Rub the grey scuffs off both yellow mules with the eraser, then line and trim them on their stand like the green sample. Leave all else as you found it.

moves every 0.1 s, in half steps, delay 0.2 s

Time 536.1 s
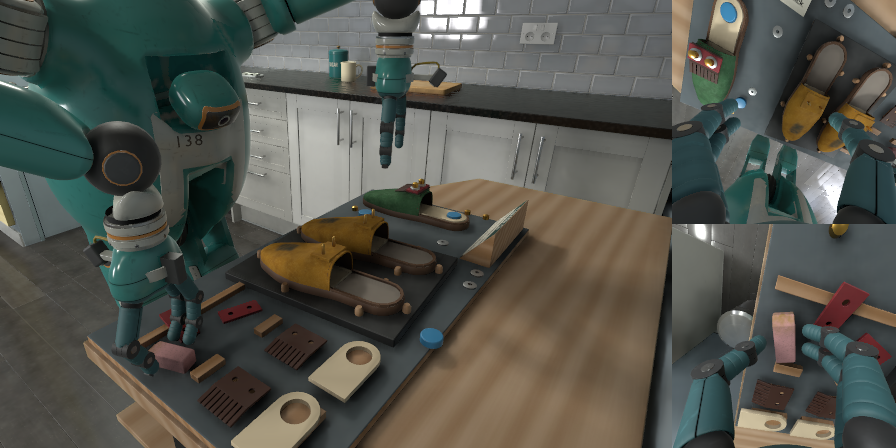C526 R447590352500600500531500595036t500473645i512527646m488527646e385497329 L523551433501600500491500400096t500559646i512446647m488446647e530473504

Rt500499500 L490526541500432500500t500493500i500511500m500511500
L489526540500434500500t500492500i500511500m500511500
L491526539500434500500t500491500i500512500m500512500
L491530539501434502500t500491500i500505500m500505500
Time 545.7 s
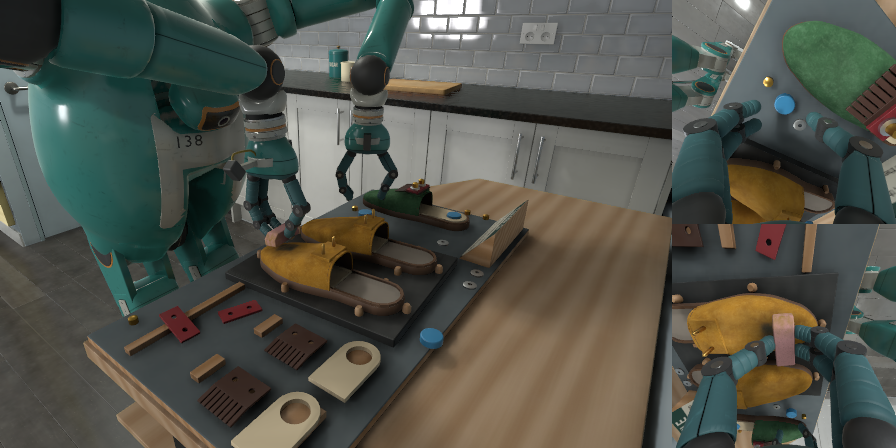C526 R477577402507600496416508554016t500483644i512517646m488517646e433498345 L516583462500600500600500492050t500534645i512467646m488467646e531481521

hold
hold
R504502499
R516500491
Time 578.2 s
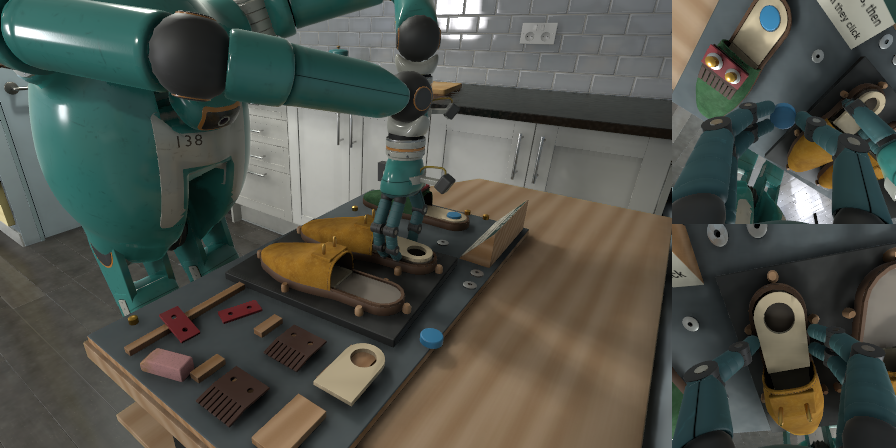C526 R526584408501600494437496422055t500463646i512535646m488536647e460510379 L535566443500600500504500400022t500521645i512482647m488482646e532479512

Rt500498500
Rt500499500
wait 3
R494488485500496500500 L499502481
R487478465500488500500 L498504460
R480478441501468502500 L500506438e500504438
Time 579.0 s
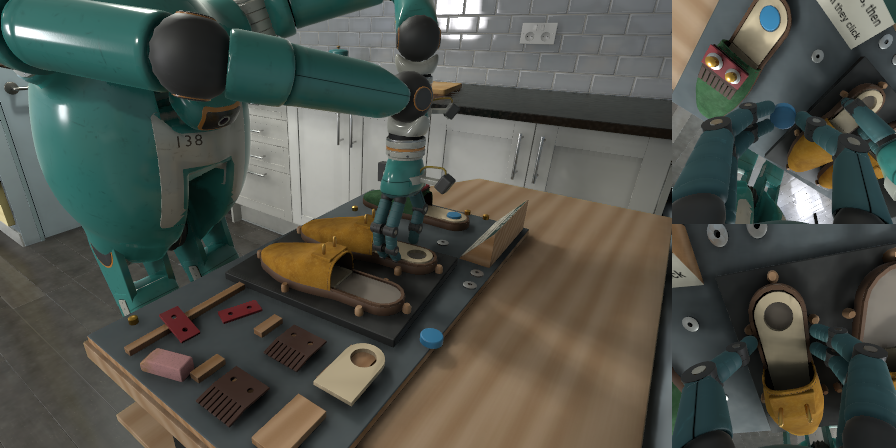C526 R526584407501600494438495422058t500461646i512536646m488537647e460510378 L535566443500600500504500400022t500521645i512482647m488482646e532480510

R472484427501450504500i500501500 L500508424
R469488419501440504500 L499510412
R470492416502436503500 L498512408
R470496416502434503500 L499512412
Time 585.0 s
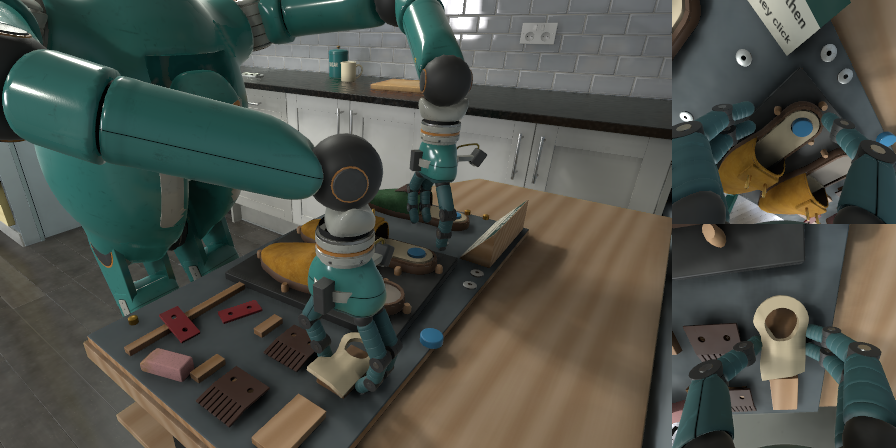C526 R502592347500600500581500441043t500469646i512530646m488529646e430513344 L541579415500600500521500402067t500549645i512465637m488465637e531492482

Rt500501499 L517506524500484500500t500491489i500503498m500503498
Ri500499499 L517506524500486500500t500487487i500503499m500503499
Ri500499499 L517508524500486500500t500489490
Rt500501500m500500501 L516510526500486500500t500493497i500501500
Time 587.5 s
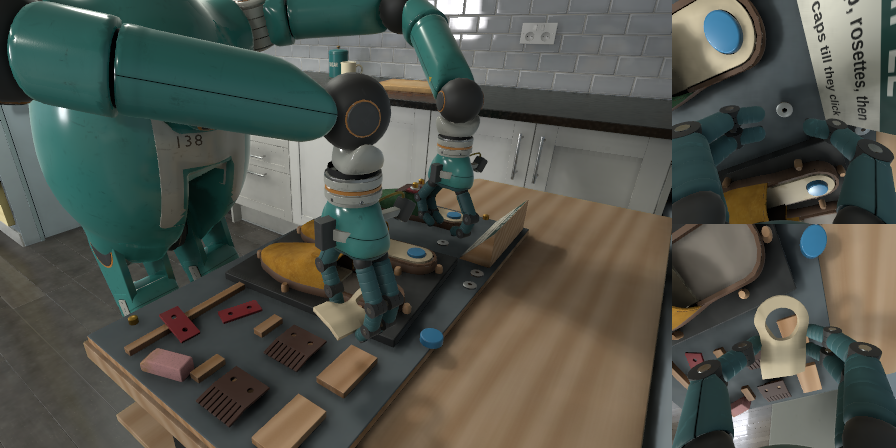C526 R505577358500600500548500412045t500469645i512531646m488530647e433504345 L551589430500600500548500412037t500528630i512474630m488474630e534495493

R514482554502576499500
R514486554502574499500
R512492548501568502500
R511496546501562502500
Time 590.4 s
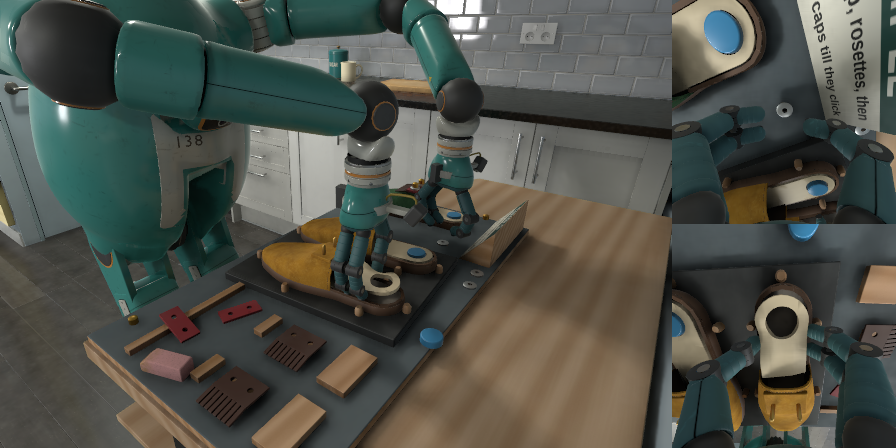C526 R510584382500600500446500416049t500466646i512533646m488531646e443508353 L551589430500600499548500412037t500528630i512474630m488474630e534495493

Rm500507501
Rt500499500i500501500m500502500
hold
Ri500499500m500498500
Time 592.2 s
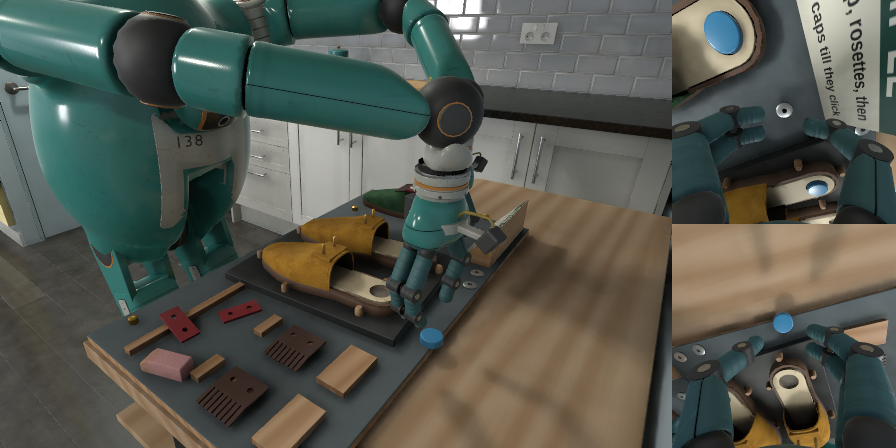C526 R530582362501600500423501437048t500467645i512532646m488533647e456511371 L551589430500600500548500412037t500528630i512474630m488474630e534495493

Rt500499500
hold
hold
R501520502t500504500i500496500m500496500
R502538503t500505500i500495500m500495500
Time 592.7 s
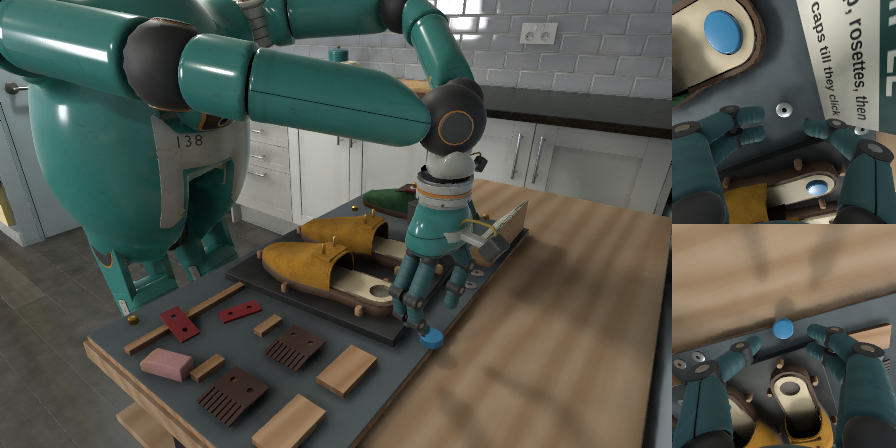C526 R530583361501600500422501437050t500466645i512533646m488533647e456512372 L551589430500600499548499412037t500528630i512474630m488474630e534495494

R502538503m500495500
R501526502t500504500i500495500m500495500
R500520500499500498500i500498500m500498500
R499516498t500502500i500498500m500498500
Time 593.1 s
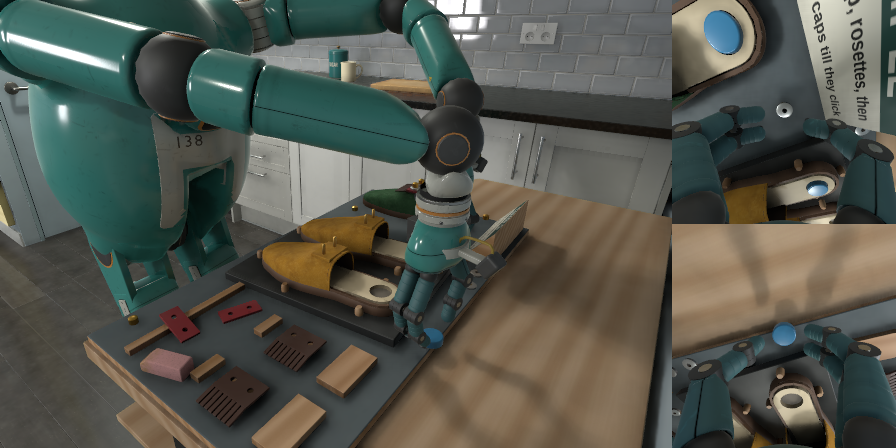C526 R531589362501600500422501437042t500470645i512529647m488529647e458517376 L551589430500600499548500412037t500528630i512474630m488474630e534495494

R499510498t500503500i500498500m500498500
Rt500501500i500500501m500499500
R501502502i500499500
Rt500499500
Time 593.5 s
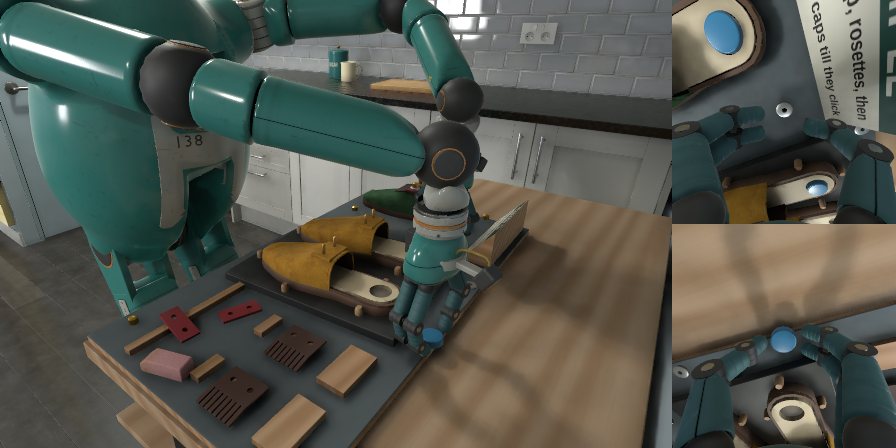C526 R530592362502600499422501437036t500473645i512526646m488527646e458518376 L551589430500600499548499412037t500528630i512474630m488474630e534495494

Rt500504500i500495500m500496500
Rt500505500i500495500m500490500
Ri500495500
Rt500505500i500495500m500495500
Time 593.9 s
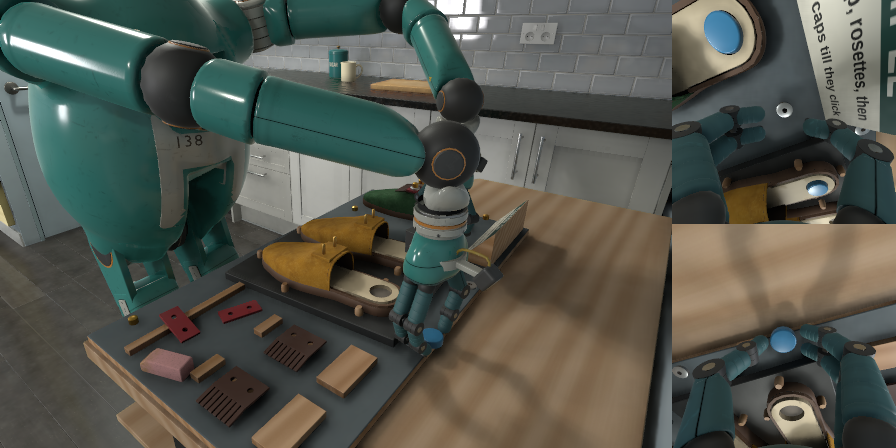C526 R530592362502600499422501437032t500476645i512523647m488526647e458518376 L551589430500600500548500412037t500528630i512474630m488474630e534495493

Rt500505500i500495500m500494500
Rt500502499i500498499m500497499
Rt500503499i500497499m500494499
hold
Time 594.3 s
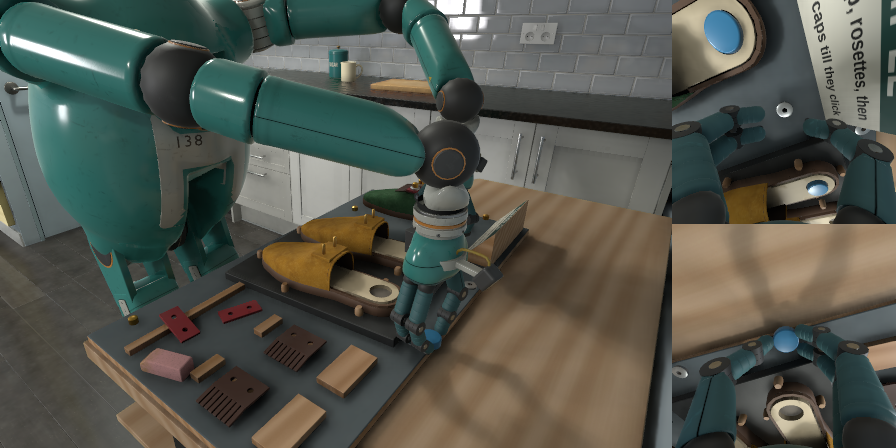C526 R530592361502600499422501437024t500480646i512520647m488522647e458518376 L551589430500600499548500412037t500528630i512474630m488474630e534495493

Rt500504499i500496499
R501502502500500500500
hold
hold
R501482504
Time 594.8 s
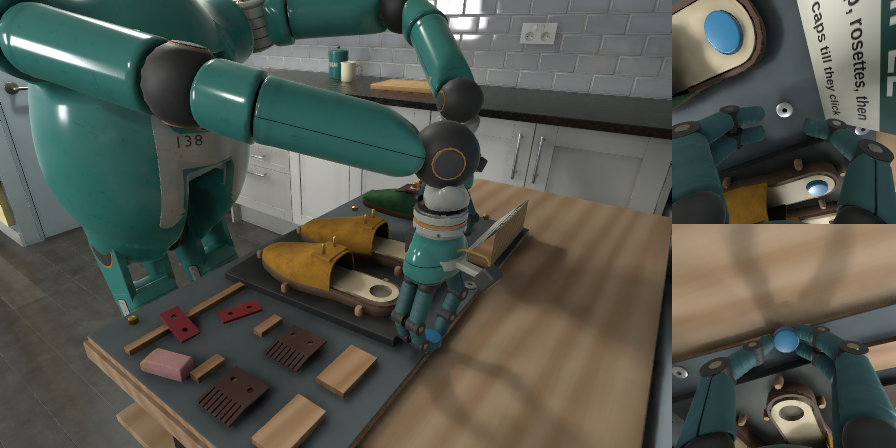C526 R530592361501600499422501437022t500481645i512519646m488520647e458518377 L551589430500600499548500412037t500528630i512474630m488474630e534495493

R497460510502502499500
R487440516502508499500
R474436529503514500500
R463440541501522502500
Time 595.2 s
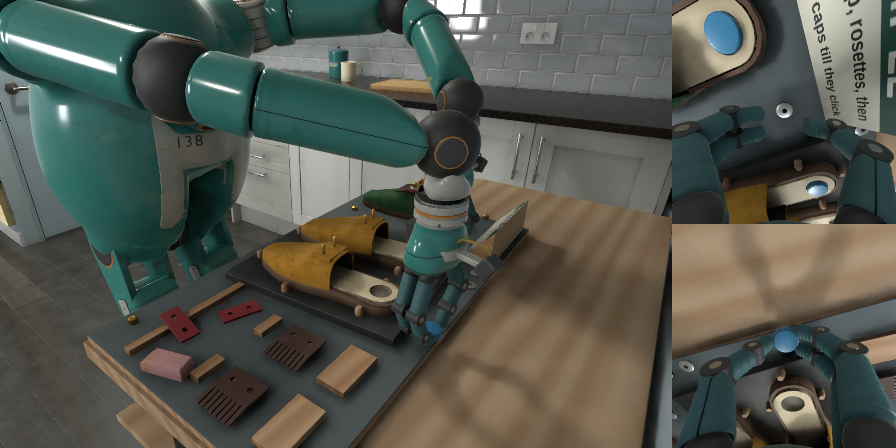C526 R530586363502600499421501438022t500481645i512519646m488520647e455512369 L552589430500600499548499412037t500528630i512474630m488474630e534495494

R456452551502528503500
R456466549504528502500
R463480541504524502500
R474492529502516503500e490484490
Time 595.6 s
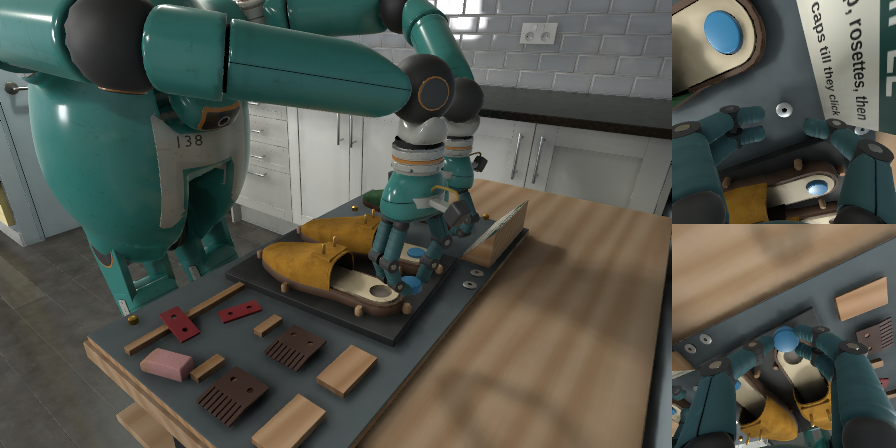C526 R521574372501600499412500453022t500481645i512519646m488520647e447503357 L551589430500600499548499412037t500528630i512474630m488474630e534495494

R486500518501508502500
R494502509
hold
hold
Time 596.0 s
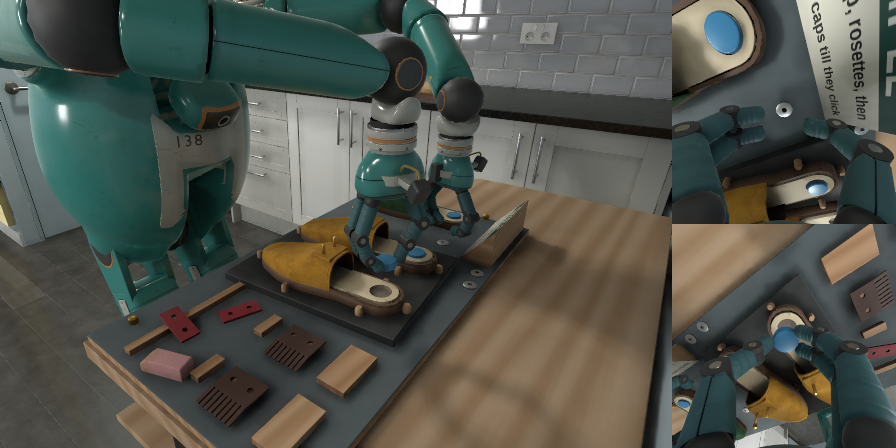C526 R516572377500600500407500462022t500481645i512519646m488520647e445501356 L551589430500600499548499412037t500528630i512474630m488474630e534495493

hold
R497522502
R495544503
R497546502
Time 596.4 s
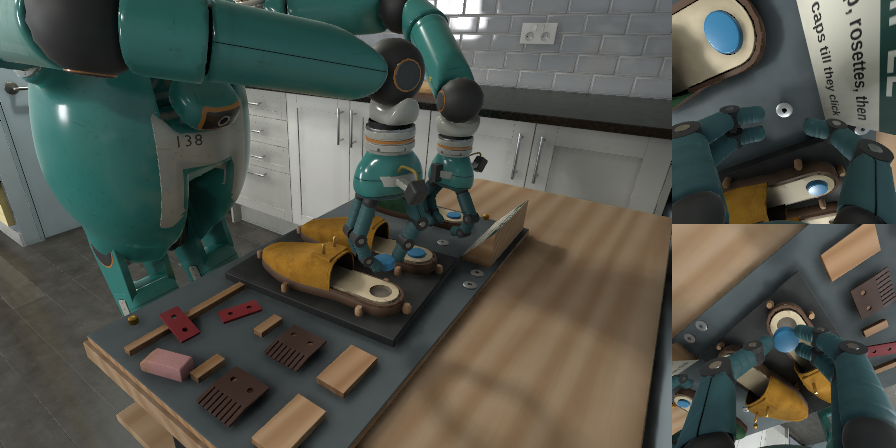C526 R515574378500600500407500462022t500481645i512519646m488520647e445502356 L551589430500600499548499412037t500528630i512474630m488474630e534495493

R500534500
R500524500
R500516500
R500508500
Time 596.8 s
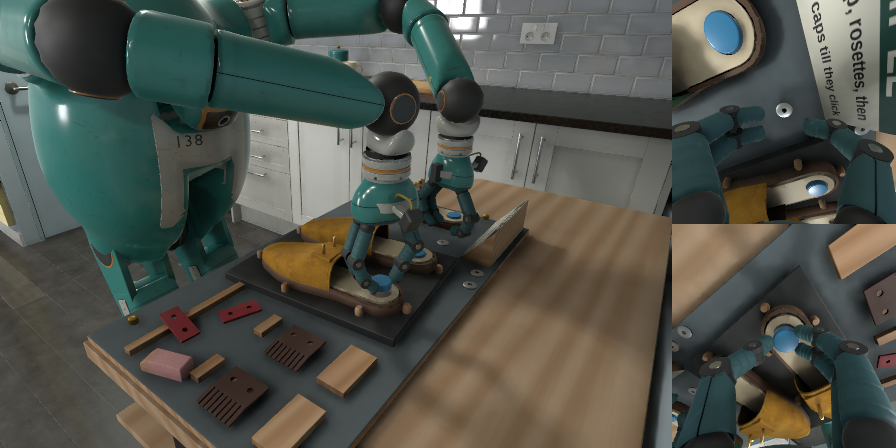C526 R515582378500600500407500462022t500481645i512519646m488520647e446507356 L551589430500600499548499412037t500528630i512474630m488474630e534495493

R500504500
R500502500
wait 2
Rt500502500i500498500m500499500
Rt500501500i500501500m500500501
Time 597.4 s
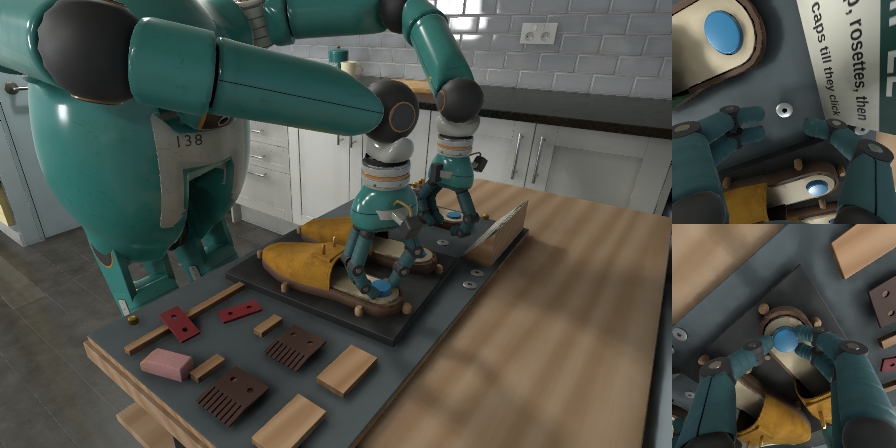C526 R515584378500600500407500462022t500481645i512519646m488519647e446507356 L551589430500600499548499412037t500528630i512474630m488474630e534495493

Rt500499500i500502500m500502500
Rt500497500i500503500m500503500
Rt500496500i500504500m500505500
hold
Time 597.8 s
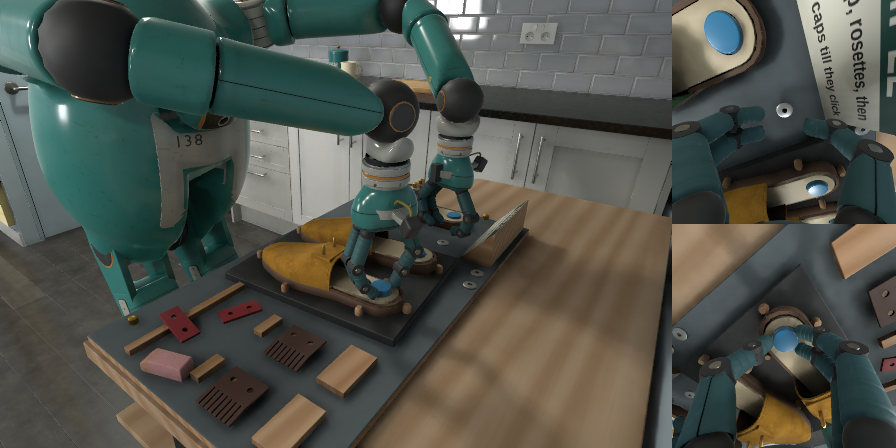C526 R515584378500600500407500462024t500479646i512520647m488520647e446507356 L551589430500600499548500412037t500528630i512474630m488474630e534495493

Ri500504500m500505500
hold
Ri500503500m500504500
hold
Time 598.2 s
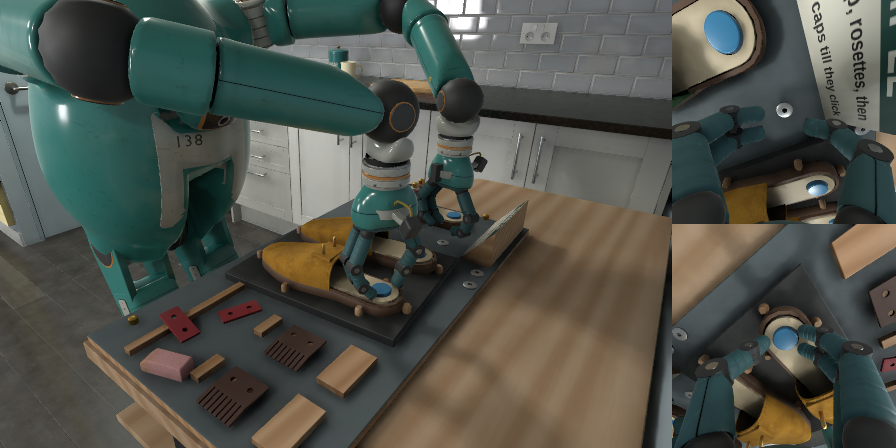C526 R515584378500600500407500462031t500476646i512524646m488524646e446507356 L551589430500600499548500412037t500528630i512474630m488474630e534495493

hold
Rm500502501
hold
Rm500501501
Ri500499500
R498490497500498500500t500491500i500507501m500510501
R491470494500492500500t500485500i500513500m500518500
R483460490500476500500t500486500i500513500m500514500
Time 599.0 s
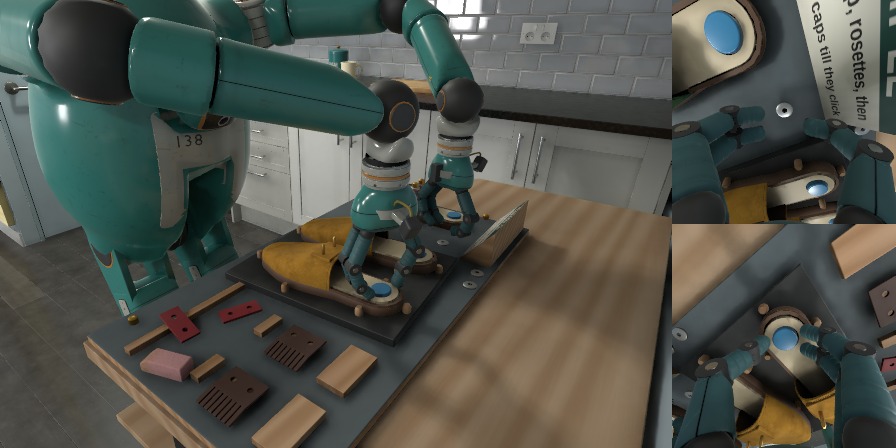C526 R515583378500600500408500462035t500475646i512526646m488527647e446507356 L551589430500600499548500412037t500528630i512474630m488474630e534495493

R474466484500454500500m500507499
R469474480500436500500t500496500m500500499
R468482479500428500500
R468490479499426498500m500499500
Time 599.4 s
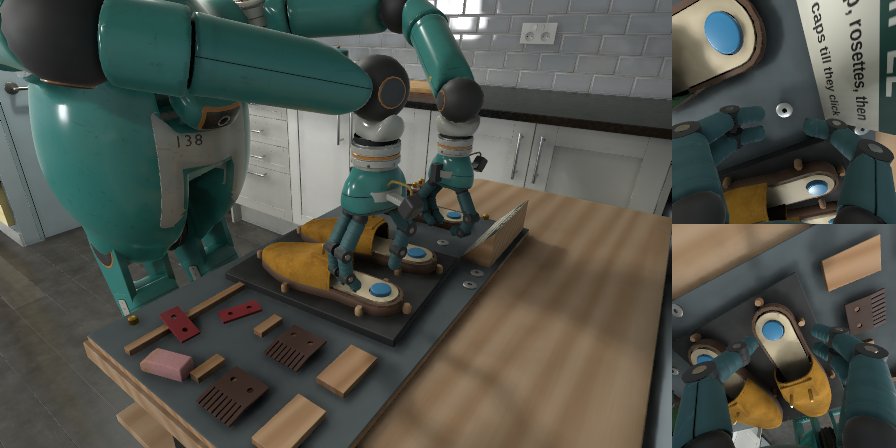C526 R510575374500600500424500435061t500461646i512538647m488540647e440502351 L551589430500600499548499412037t500528630i512474630m488474630e534495493

R468496479499424498500
R470498479498424501500
R470502479498424501500
R470504479498424501500
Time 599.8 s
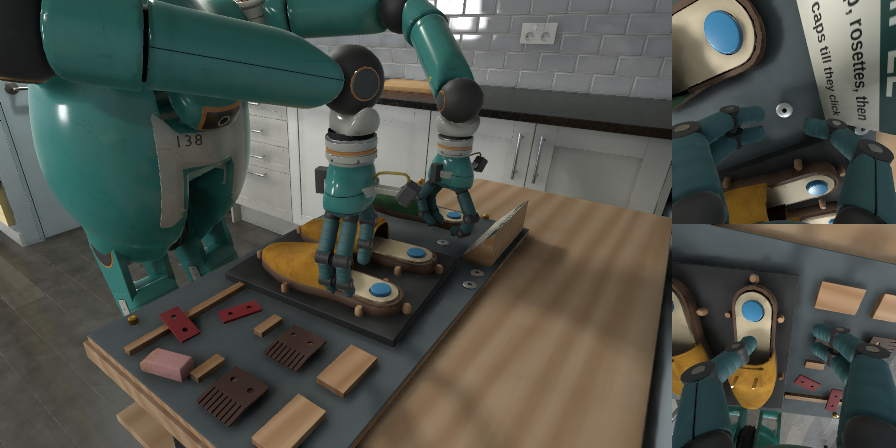C526 R502574370500600500473500404061t500460646i512539646m488539647e434501345 L551589430500600499548499412037t500528630i512474630m488474630e534495493

R468506479500424500500
R468508479500424500500
R468512479497424500500
R470516479497428500500
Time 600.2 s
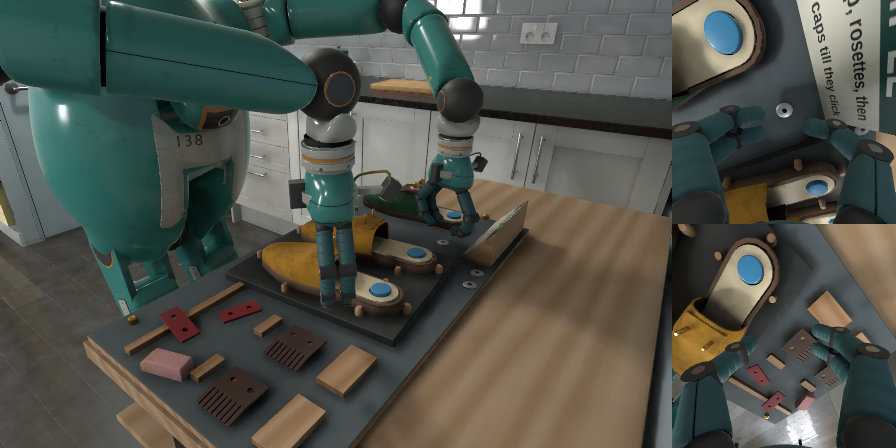C526 R496575365500600500530500405061t500460646i512539646m488539647e427502340 L551589430500600499548499412037t500528630i512474630m488474630e534495493

R473518483500434500500e476500487
R475524486500444500500
R480526485500458500500
R486528490500472500500
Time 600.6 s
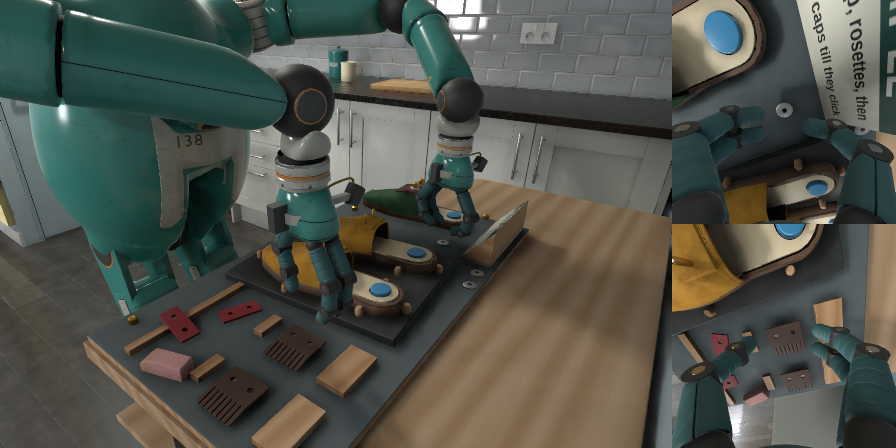C526 R489579361501600500572499431061t500460646i512539646m488539647e421502337 L551589430500600499548499412037t500528630i512474630m488474630e534495493

R491522494
R496514498498498501500
hold
R503500500500500500500
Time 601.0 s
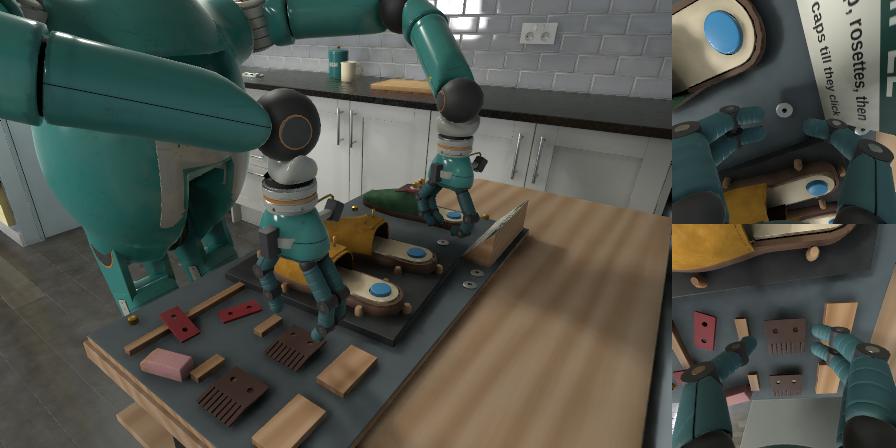C526 R487584360500600500580500440061t500460646i512539646m488539647e419505337 L551589430500600499548500412037t500528630i512474630m488474630e534495493

hold
R500500500
R499506498500502500500
R499518496500504500500
R501526494500504500500
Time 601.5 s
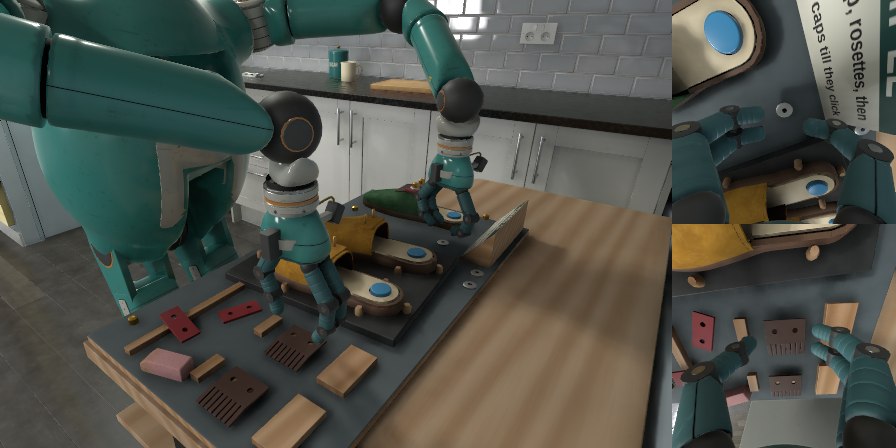C526 R487584360500600500580500440061t500460646i512539646m488539647e419505337 L551589430500600499548499412037t500528630i512474630m488474630e534495493

R500528497
R500524500
R500518500
R500512500
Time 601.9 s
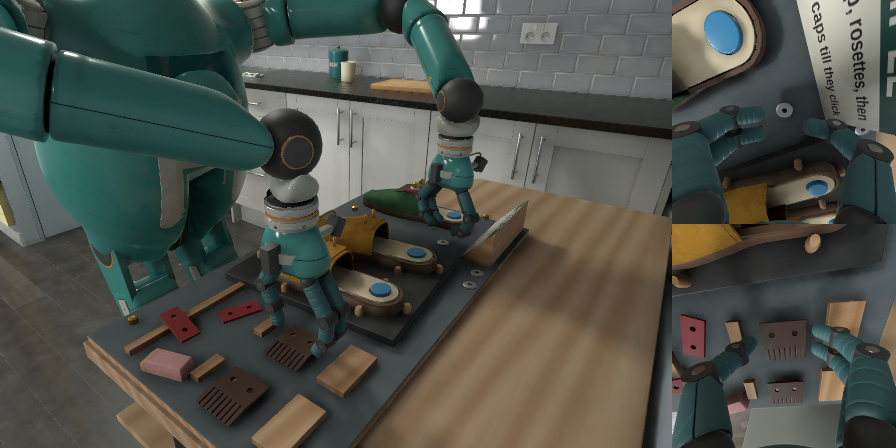C526 R487590359500600500579500439061t500460646i512539646m488539647e420508337 L551589430500600500548500412037t500528630i512474630m488474630e534495493

hold
hold
hold
Rt500501500i500499500m500499500
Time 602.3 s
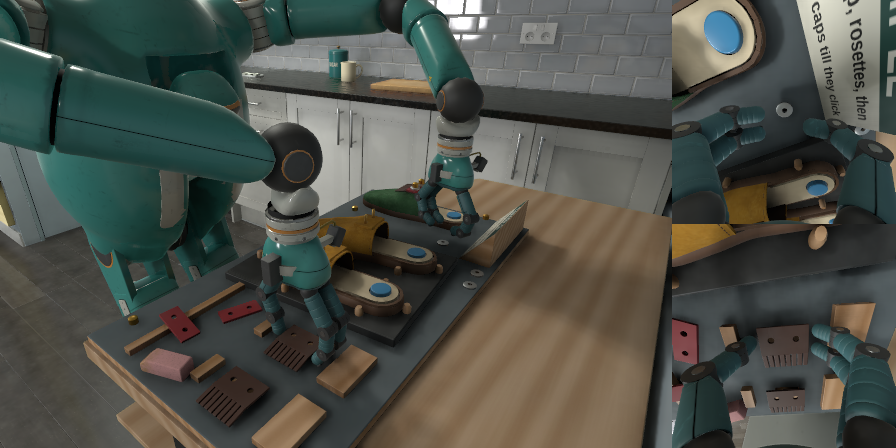C526 R487592359500600500579500439060t500461646i512538647m488538647e420509337 L551589430500600499548499412037t500528630i512474630m488474630e534495493

hold
hold
Rt500501500i500499500m500499500
Rt500503500i500497500m500497500
Rt500501500i500499500m500499500
Rt500501500i500499500m500499500
Rt500501500i500499500m500499500
hold
hold
Rt500502500i500499500m500499500
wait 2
Ri500499500m500499500
hold
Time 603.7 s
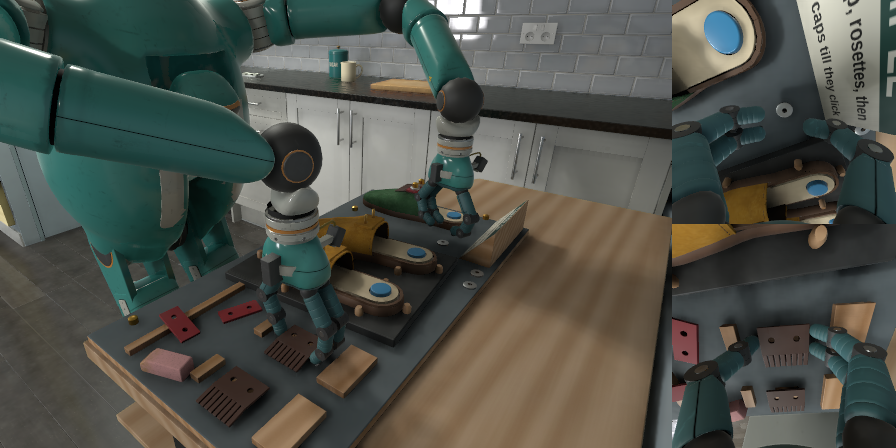C526 R487592359500600500579500439055t500464646i512536647m488536647e420509337 L551589430500600499548500412037t500528630i512474630m488474630e534495493

hold
R502478503
R504454509500502500500
R511434526500512500500
R517424544501524502500
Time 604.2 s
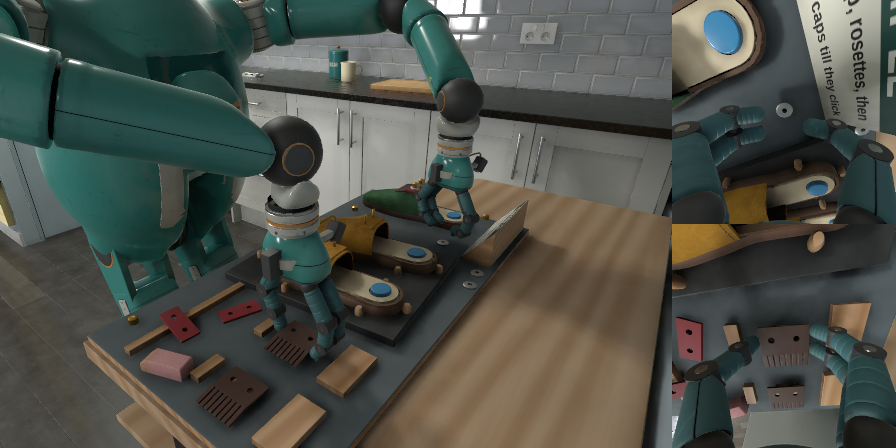C526 R488587360500600500579500438055t500464646i512536647m488536647e420506337 L551589430500600499548500412037t500528630i512474630m488474630e534495493

R525424566503540500500
R532432580503554500500
R534444589501564502500e557468535
R535454590501570502500e559470541
